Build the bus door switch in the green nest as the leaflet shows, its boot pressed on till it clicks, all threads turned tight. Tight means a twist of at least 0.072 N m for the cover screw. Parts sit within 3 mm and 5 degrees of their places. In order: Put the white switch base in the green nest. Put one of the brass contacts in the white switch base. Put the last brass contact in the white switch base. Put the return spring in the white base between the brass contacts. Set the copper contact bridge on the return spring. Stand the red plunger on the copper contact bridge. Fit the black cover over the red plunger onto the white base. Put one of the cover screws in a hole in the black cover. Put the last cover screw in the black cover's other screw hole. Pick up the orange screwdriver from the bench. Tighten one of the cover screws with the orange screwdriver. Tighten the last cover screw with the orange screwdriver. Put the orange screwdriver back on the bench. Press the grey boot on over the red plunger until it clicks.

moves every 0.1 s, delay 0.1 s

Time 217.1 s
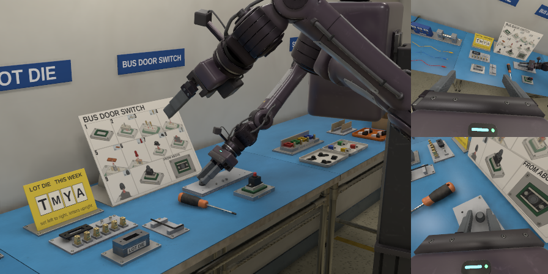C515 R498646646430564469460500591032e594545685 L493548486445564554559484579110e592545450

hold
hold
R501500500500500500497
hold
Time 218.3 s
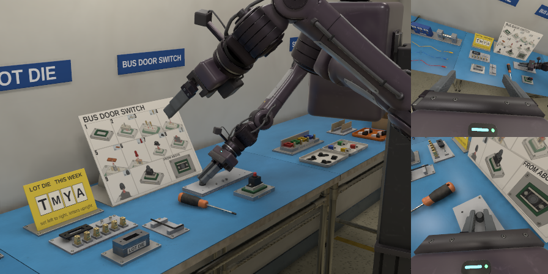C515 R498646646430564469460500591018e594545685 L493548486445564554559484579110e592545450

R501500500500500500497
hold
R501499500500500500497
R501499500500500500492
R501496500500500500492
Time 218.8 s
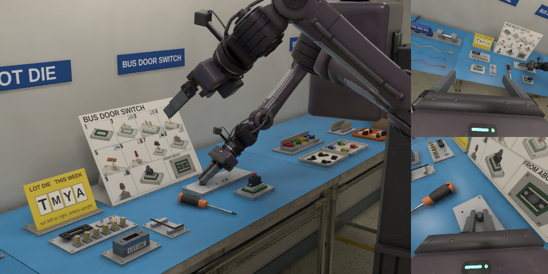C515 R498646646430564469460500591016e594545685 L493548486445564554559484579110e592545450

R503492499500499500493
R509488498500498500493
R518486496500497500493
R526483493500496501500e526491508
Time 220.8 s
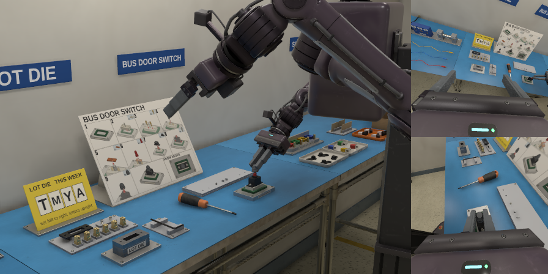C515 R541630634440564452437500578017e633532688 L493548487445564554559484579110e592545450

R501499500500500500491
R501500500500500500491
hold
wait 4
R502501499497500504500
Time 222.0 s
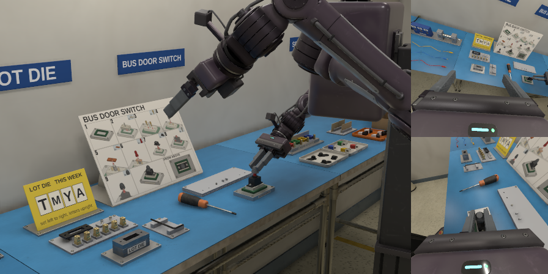C515 R542632634435553446436500577019e631535688 L493548487445564554559484579110e592545450

R502504500499500502500
R503502500
R503501501
R503502502
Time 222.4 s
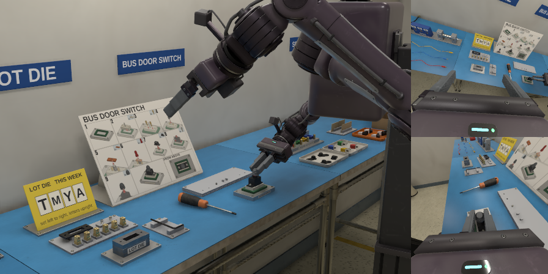C515 R542633634433549445436500577019e630536688 L493548487445564554559484579110e592544450

R502503501
hold
hold
R501502500
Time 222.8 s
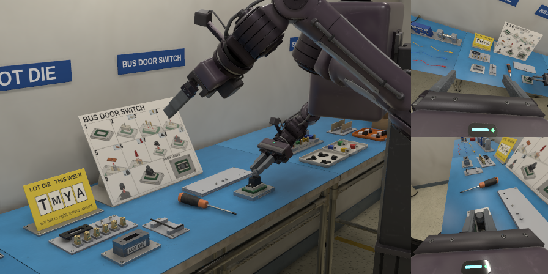C515 R542633634433549445436499577019e630536688 L493548486445564554559484579110e592545450

R500502499
R500502498
R499502498
R499502497502500496500
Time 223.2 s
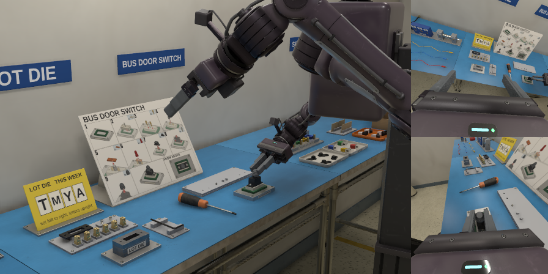C515 R542634634433549445436499577019e629536688 L493547487445564554559484579110e592545450

R499503498505500493500
R500503498506500492500
R500503499505500493500
R501503499504500494500
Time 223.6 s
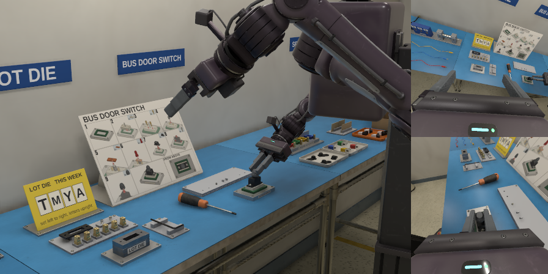C515 R542634634437558449437499577019e630534689 L493548486445564554559484579110e592545450

R502503500504500495500
R502503500
R502503500501500498500
hold
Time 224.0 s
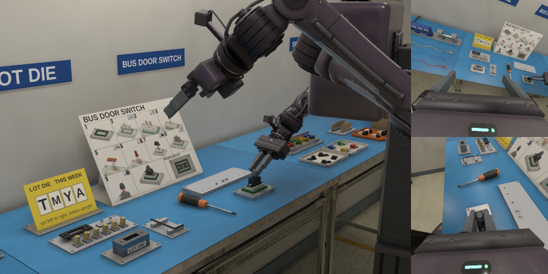C515 R541634633440563451437500577019e630534689 L493548486445564554559484579110e592545450

hold
R502500500
R502497500
R501493500
R501491500
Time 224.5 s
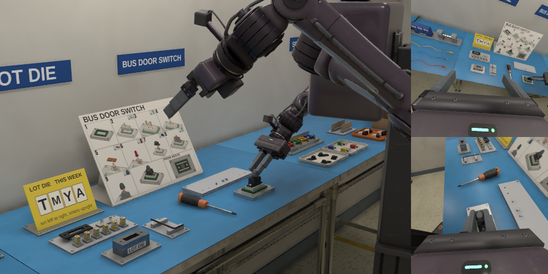C515 R542633633441564451437500577019e631533689 L492548487445564554559484579110e592545450

R501492499
R501494499
hold
hold
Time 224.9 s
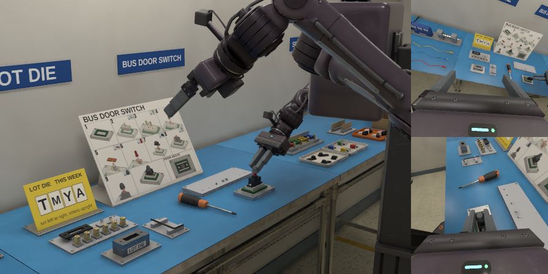C515 R542630633441564452437500577019e633532688 L493548486445564554559484579110e592544450

hold
R501499500
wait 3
R502501500497500504500
R502503500494500507500
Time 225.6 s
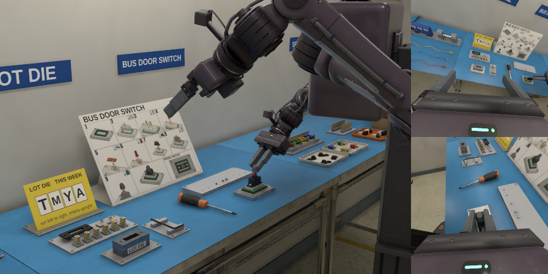C515 R541630633440563451437500577019e633532688 L493548487445564554559484579110e592544450

R503505501493500508500
R502505501493500508500
R502505500495500506500
R502504500
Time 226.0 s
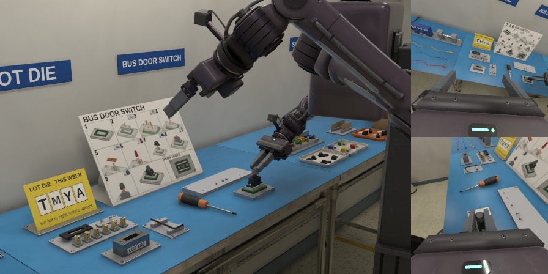C515 R542632634434551445436500577019e631535688 L493548487445564554559484579110e592544450

R502502501
R503502501
R503503501
R503504501
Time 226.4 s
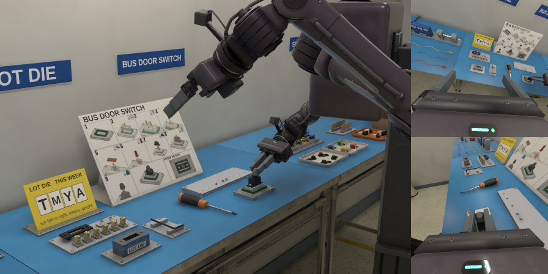C515 R542633634433549445437500577019e631536688 L493548486445564554559484579110e592544450

R503505501
hold
R502505500
hold
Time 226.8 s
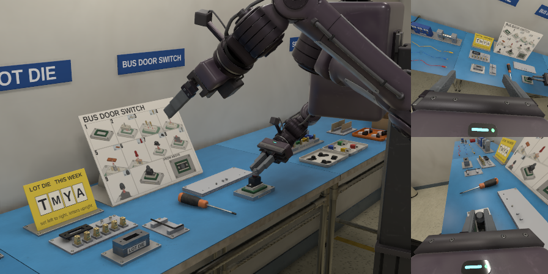C515 R542633634432548444436500577019e630536688 L493548486445564554559484579110e592545450

R501504499
R500503498501500498500
R499503498503500496500
R500504498505500493500
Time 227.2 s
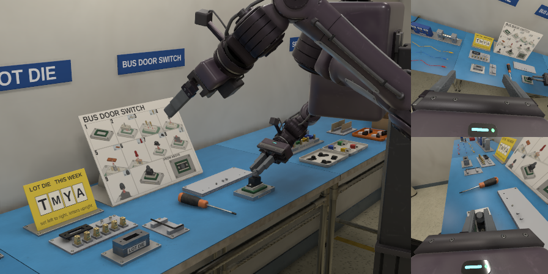C515 R542633634433550445437500577019e630536688 L493547487445564554559484579110e592545450

R500504498505500492500
R501503499505500493500
R502504499505499494500
R502504500504499494500
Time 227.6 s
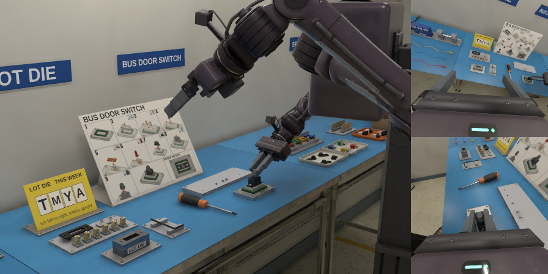C515 R542634634438560450437500577019e630534689 L493548486445564554559484579110e592545450

hold
hold
R503501500
R502498500
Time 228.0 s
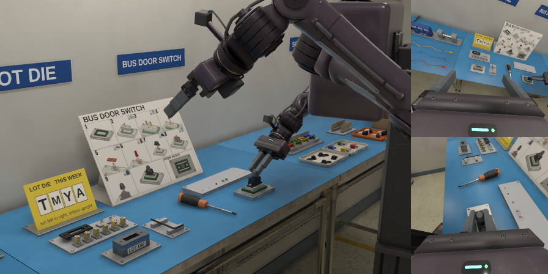C515 R541634633440563450436500577019e630534689 L493548486445564554559484579110e592545450

R502494500501500499500
R501491500
R501492500
R501494500
